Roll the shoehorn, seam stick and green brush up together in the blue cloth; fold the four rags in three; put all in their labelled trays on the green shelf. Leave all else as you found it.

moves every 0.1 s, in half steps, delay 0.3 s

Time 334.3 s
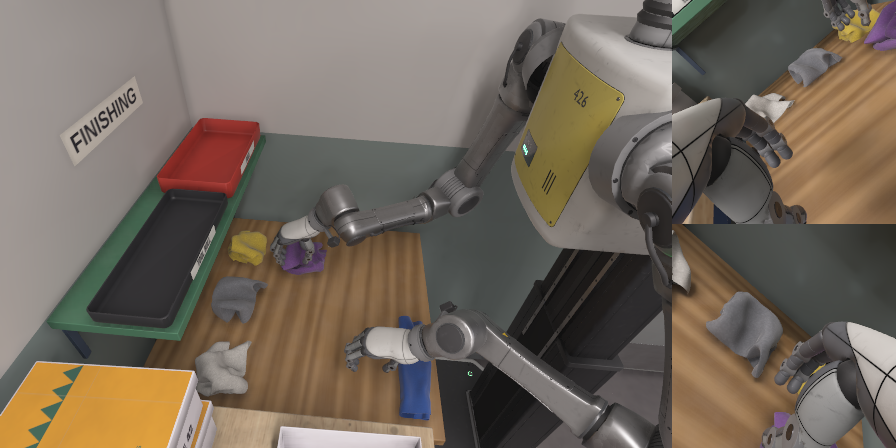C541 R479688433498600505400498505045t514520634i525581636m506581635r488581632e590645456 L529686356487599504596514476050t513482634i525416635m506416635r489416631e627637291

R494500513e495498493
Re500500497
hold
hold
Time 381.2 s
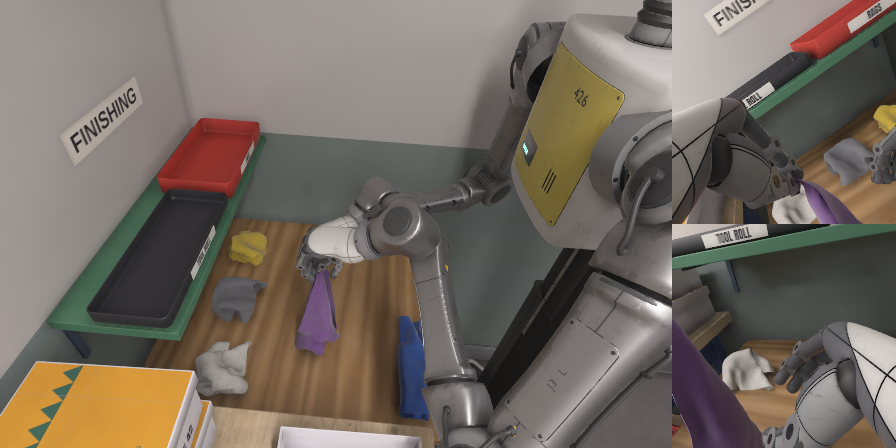C541 R500670406486571431401494514045t514520634i525581635m507582636r489582631e614645468 L498638380475596514594527481000t518455635i527447636m506449636r489448631e554627288

R515494507504510501500t500503500m500499500r500497500 L489478501506492502500t502480492e458460495
R524492511508520499500t501509498i500495499m500497499e542506449 L476466504510486503500t502480492e479488511
R529490512511524499500t500501500i500499500m500499500r500499500e547504448 L472460506512482504500t502480492e487502520
R527492511513524500500e541500458 L471460508513482506500t502480492e487506526
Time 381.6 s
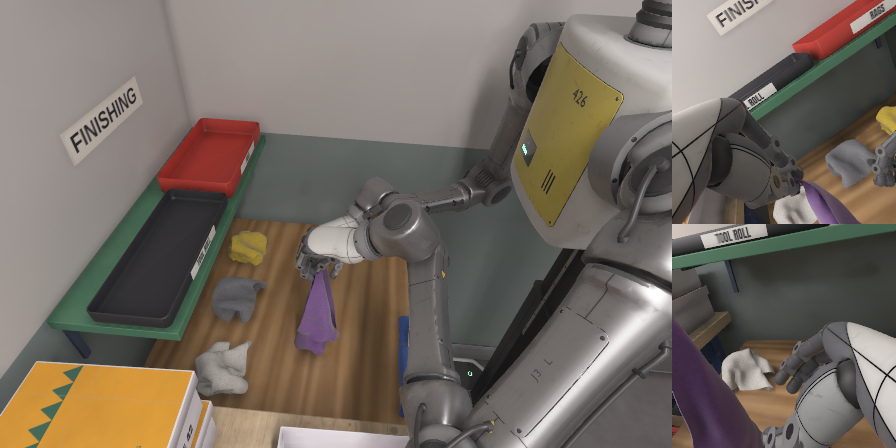C541 R500670406485571431401494515043t514521634i525580635m507580636r489581631e615645468 L497637379474595514594528483000t518455635i527447636m506449636r489448631e541614281

R524492511512524501500e536500464 L471462510512480507500t502480492e488508529
R523492513510524500500e532498466 L473466512512480507500t502480492
R523492513511524499500e526498470 L476468514512480507500t502480492
R521492512513524500500e522498472 L480470515512482507500t502480492
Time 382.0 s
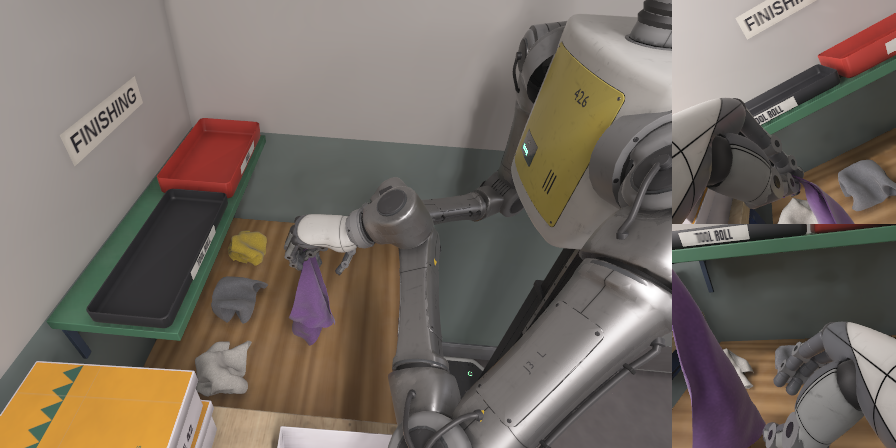C541 R505668409475576440405492531039t514523634i525579635m507579635r489579631e624646459 L490629381469593520595532498000t518455635i527447636m506449636r489448631e537613285

R519492512512524501500e517498475 L483474515512482507500t502480492
R517492511512524501500e512498479 L486480514512480507500t502480492
R513492510511524499500e504500482 L490486515512480507500t502480492
R511494511511524499500e498500486 L494492518513480506500t502480492
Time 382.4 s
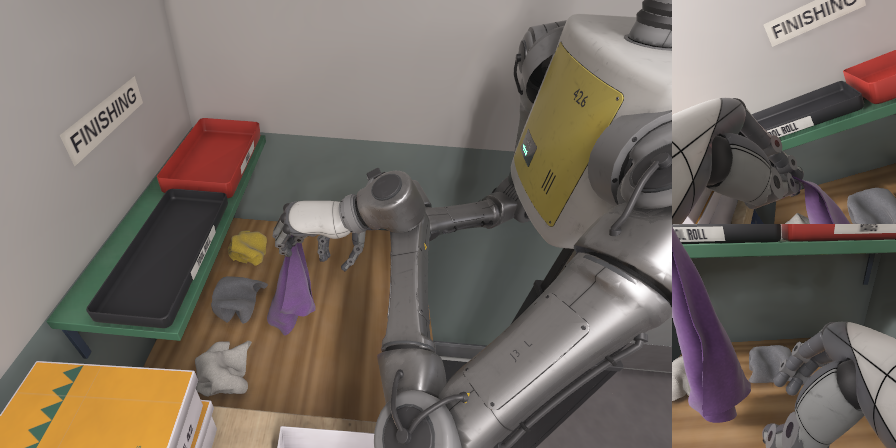C541 R509667412465581452412489546040t514523634i525579635m507579636r489579631e631645452 L485623384462590523592536514000t518455635i527447635m506449636r489448631e535615292

R509494512511524499500e493502492 L497496520515482504500t502480492
R507492511510524500500e490502497 L500498523514484501500t502480492
R505492509506522505500e488502506 L502498530514484501500t502480492
R506494512502522507500e490502513 L503500535517482501500t502480492
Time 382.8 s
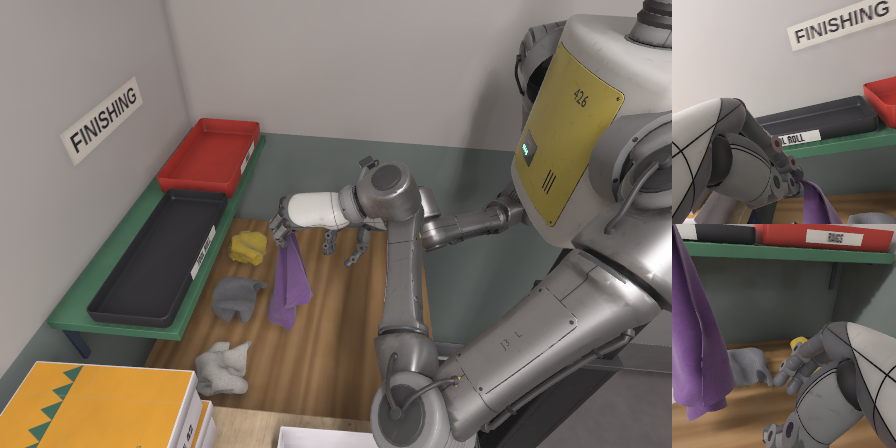C541 R511666415458584466421485560040t514523634i525579635m507579636r489579631e633645448 L482620387455586526588537530000t518455635i527447635m506449636r489448631e535619300

R504494514498522509500e489502517 L502500542517482501500t502480492
R503494515498520509500e486502517 L502500545516484502500t502480492
R503496512499520507500e482504516 L503498548516484502500t502480492
R501494511499520507500e479504514 L504500549516484500500t502480492
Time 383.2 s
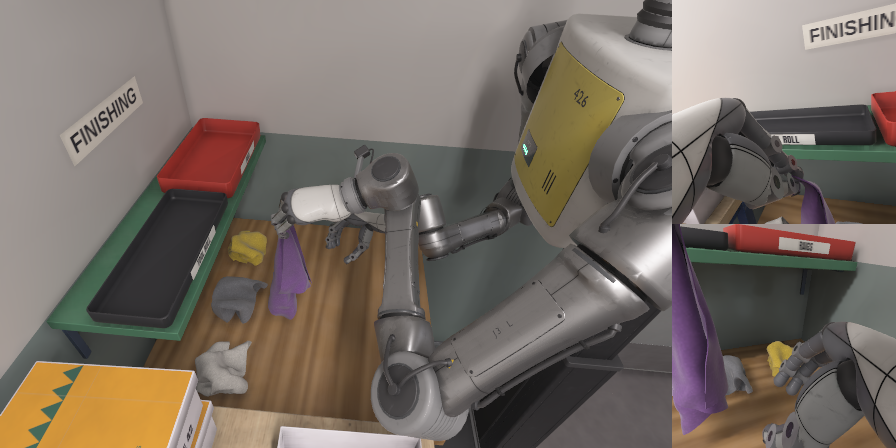C541 R511665418452584475431481570040t514523634i525579635m507579636r489579631e631645449 L481620393452583529584534543000t518455635i527447635m506449636r489448631e536623310

R501494511498522509500e476504514 L506500548516484500500t502480492
R501494511497522508500e475502516 L504498547517484501500t502480492
R500494510497520508500e470504515 L505498542517484501500t502480492
R499494512499520507500e467504512 L505500539517484501500t502480492
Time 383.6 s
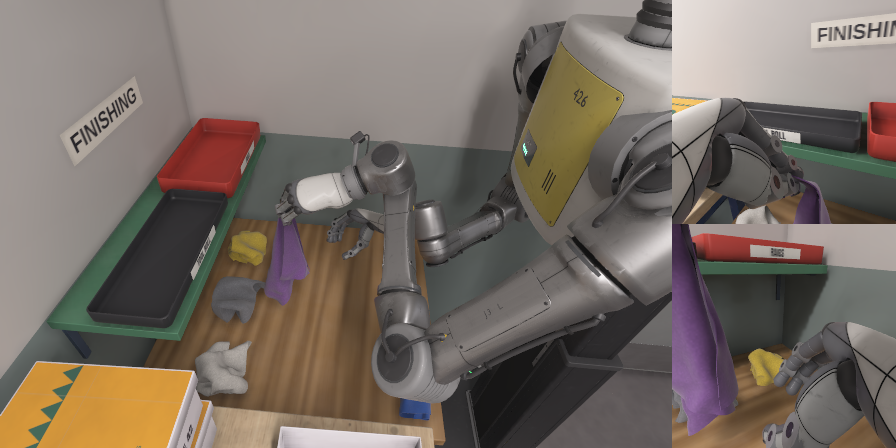C541 R511663421443580483446478581040t514523634i525579635m507579636r489579631e628646452 L481620404448578533577527558000t518455635i527447635m506449636r489448631e537626323

R497494510499522507500e464504510 L504500534517484501500t502480492e501496544
R495494509499522507500e463502509 L505500527517484501500t502480492e488486531
R493494509499520507500e461502507 L504500518517484501500t502480492e483484522
R493494509499520507500e462504503 L504498511514486501500t502480492e485486516
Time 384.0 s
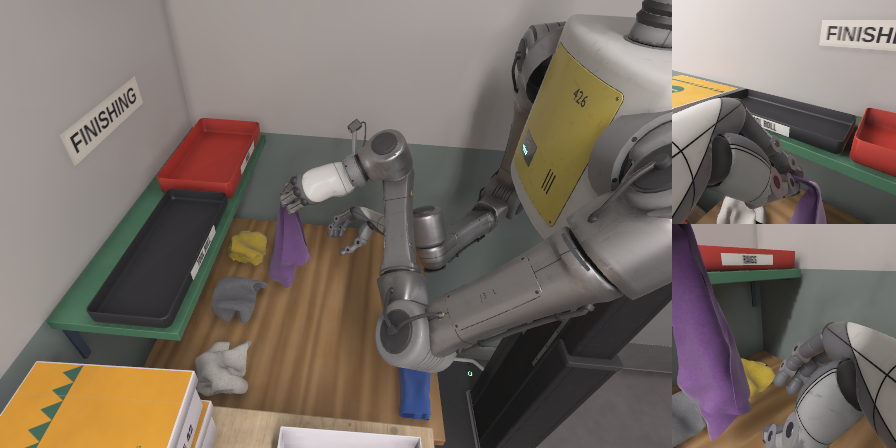C541 R510662424436576491460477589040t514523634i525579635m507579636r489579631e623647456 L482620413443574536569520569000t518455635i527447635m506449636r489448631e540628335

R491492511499522507500e469504491 L505498504508490499500t502480492e490492510
R491494508498520506500 L503498500503496500500t502480492
R495496503499512504500 Lt502480492
Lt502480492
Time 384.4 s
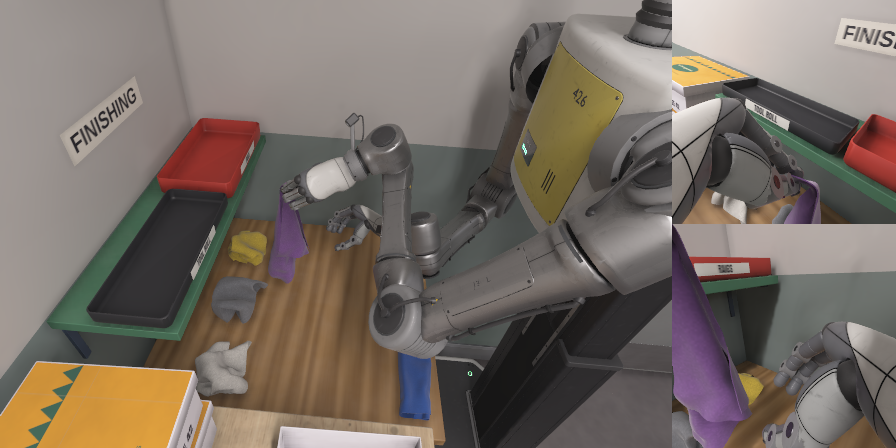C541 R509661427431573500474476593040t514523634i525579635m507579636r489579631e616647457 L482620417439570537562513578000t518455635i527447635m506449636r489448631e537625340

Lt502480492
R503498500 Lt502480492
Lt502480492
Lt502480492
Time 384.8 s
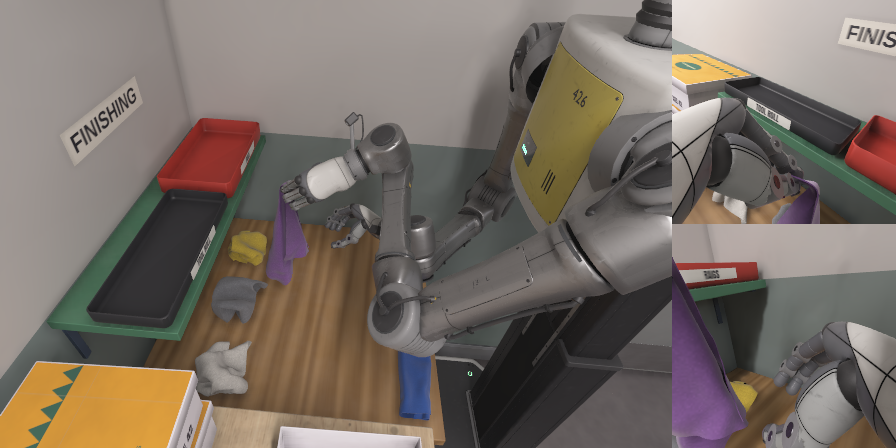C541 R507661428429571506483476596040t514523634i525579635m507579636r489579631e613648454 L482620417438569537560511579000t518455635i527447635m506449636r489448631e537625341

Lt502480492
Lt502480492
Lt502480492
Lt502480492
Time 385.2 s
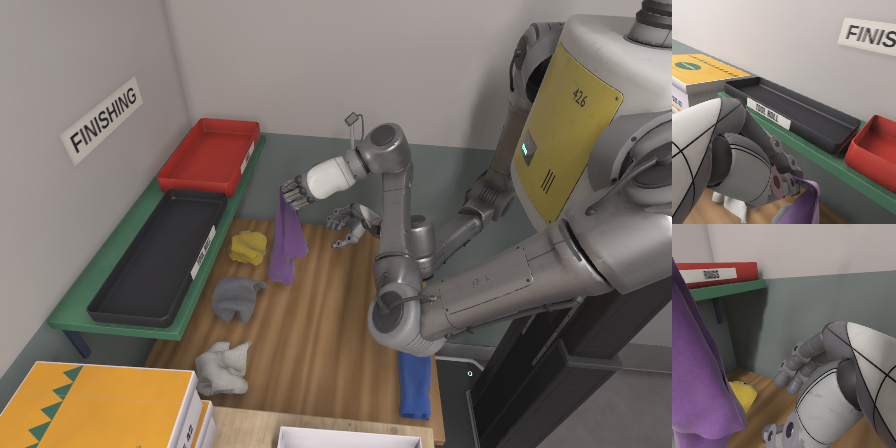C541 R507661428429571506483476596040t514523634i525579635m507579636r489579631e613648454 L482620417438569537560512579000t518455635i527447635m506449636r489448631e537625341

L502498497t502480492
R504498498 L502498491t502480492
L502498491t502480492
Lt502480492
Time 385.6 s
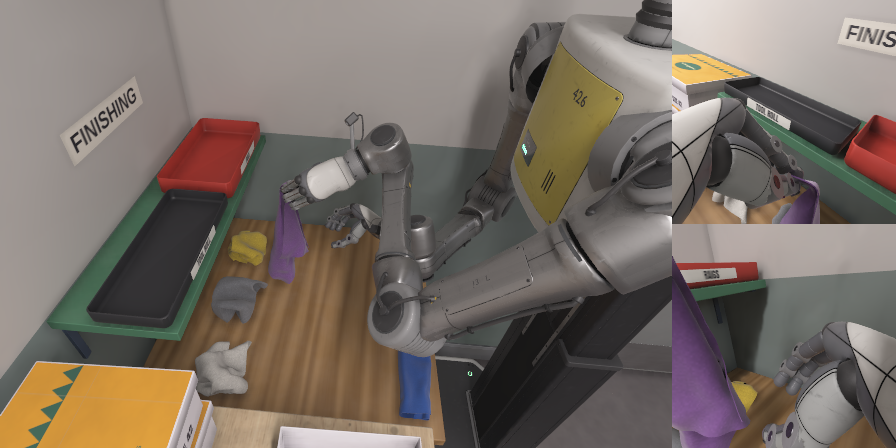C541 R507661428429571506483476596040t514523634i525579635m507579636r489579631e613648454 L482620417438569537560512579000t518455635i527447635m506449636r489448631e537625341

R501498498 Lt502480492
L501498498t502480492
Lt502480492
Lt502480492
